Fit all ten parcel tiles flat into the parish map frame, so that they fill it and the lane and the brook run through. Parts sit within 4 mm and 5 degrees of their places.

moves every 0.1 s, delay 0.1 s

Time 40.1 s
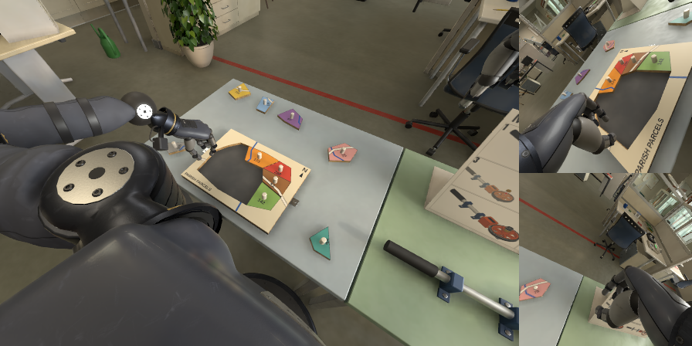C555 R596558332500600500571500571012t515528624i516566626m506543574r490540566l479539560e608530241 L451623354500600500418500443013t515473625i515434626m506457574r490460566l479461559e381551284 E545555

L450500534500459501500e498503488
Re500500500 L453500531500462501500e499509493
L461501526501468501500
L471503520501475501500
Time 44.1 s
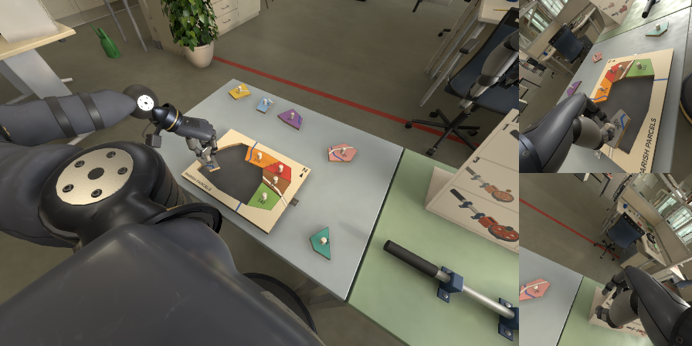C555 R596558332500600500571500571012t515528624i516566626m506543574r490540566l479539560e607530241 L464620345499600500401499489002t515465625i516441626m506456566r490458559l478459553e383552294 E545555

L545500469500540499500
L544500471500539499500
L540501472499536500500
L533504477499530500500
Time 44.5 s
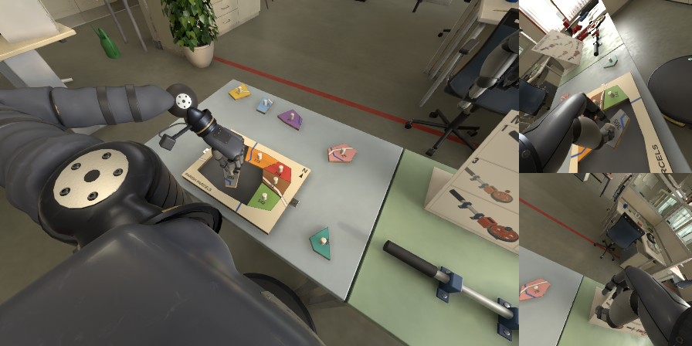C555 R596559332500600500571500571012t515528624i516566626m506543574r490540566l479539560e608530241 L483621332500600500411500545002t515465625i516441626m506456566r490458559l478459553e392554316 E545555

L525508482500522500500
L515511489500513500500
L507512495500507500500
L502511499
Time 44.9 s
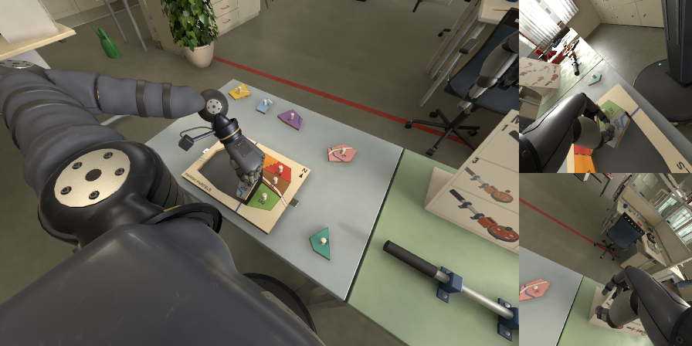C555 R596559332500600500571500571012t515528624i516566626m506543574r490540566l479539560e608530241 L490626327499600500424499565002t515465625i516441626m506456566r490458559l478459553e401553328 E545555

L500509500
L500506500
hold
L500501500
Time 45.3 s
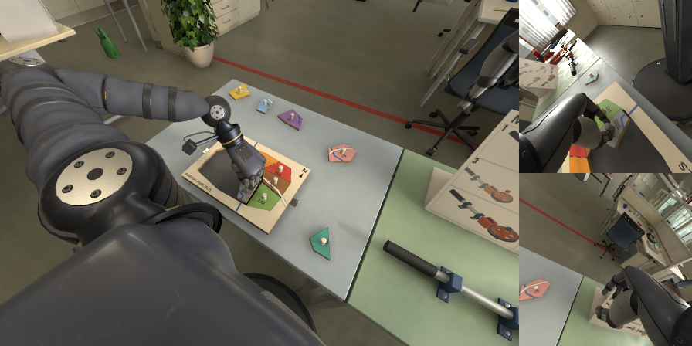C555 R596559332500600500571500571012t515528624i516566626m506543574r490540566l479539560e608530241 L490628327500600500424500565002t515465625i516441626m506456566r490458559l478459553e402553329 E545555

hold
hold
hold
L500499499499501499500
L499500500499502499500
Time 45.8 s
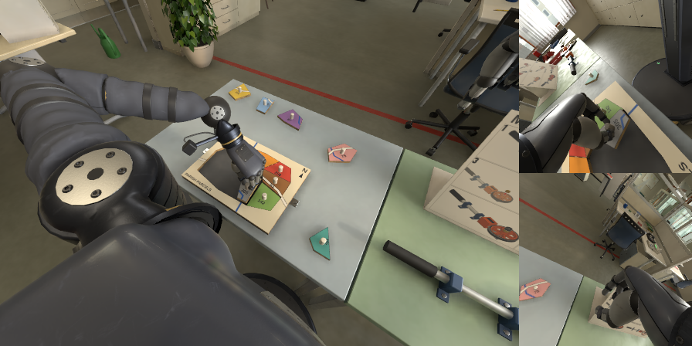C555 R596559332500600500571500571012t515528624i516566626m506543574r490540566l479539560e608530241 L490628327500600500424500565002t515465625i516441626m506456566r490458559l478459553e402553329 E545555

L499501500499502499500
L499502500
L500504500
L500505500
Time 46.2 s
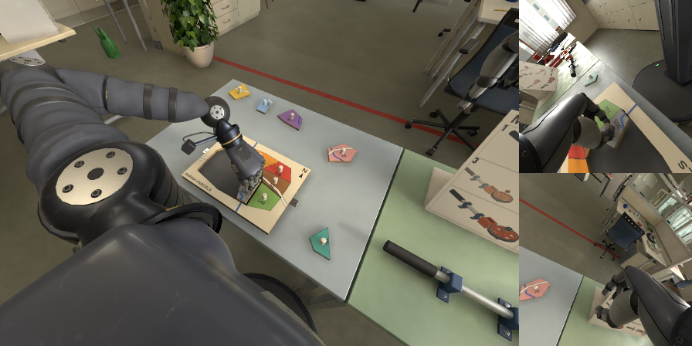C555 R596559332500600500571500571012t515528624i516566626m506543574r490540566l479539560e608530241 L490629327501600499425502567002t515465625i516441626m506456566r490458559l478459553e402553329 E545555

L500506500
L500506499
L501505498
L502503496t501495499i501505499
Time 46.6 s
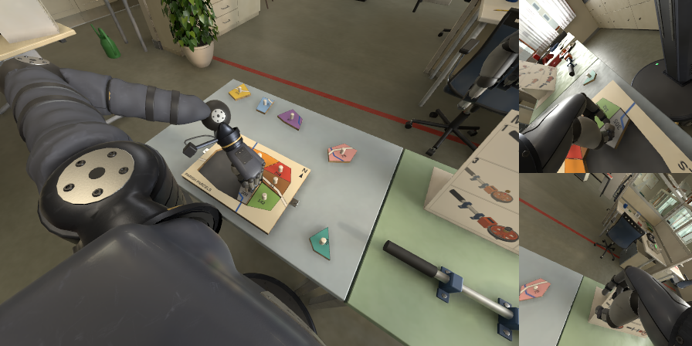C555 R596559332500600500571500571012t515528624i516566626m506543574r490540566l479539560e608530241 L490632326501600499425502567002t515465625i516441626m506456566r490458559l478459553e403553330 E545555

Lt500498500i500502500
L501499499t500501500i500499500
Lt500502500i499498500
L500499499t500503499i499496499
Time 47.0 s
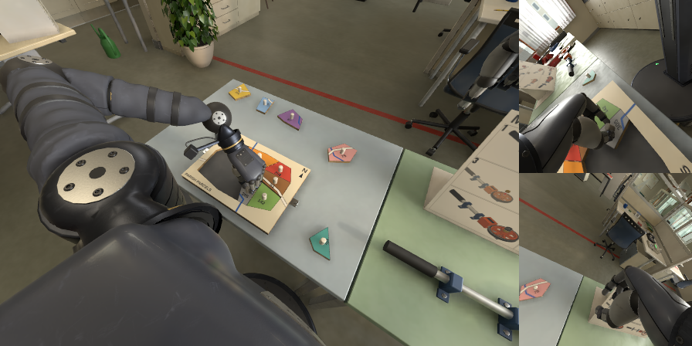C555 R596559332500600500571500571012t515528624i516566626m506543574r490540566l479539560e608530241 L490632326501600499425502567004t515467625i515440626m506456566r490458559l478459553e403553330 E545555

Lt500504500i499495500
Lt500505500i499494500m500501503r500501503l500501502
Lt500504500i500496500m500502504r500502503l501502503
Lm500502504r500502504l501502503
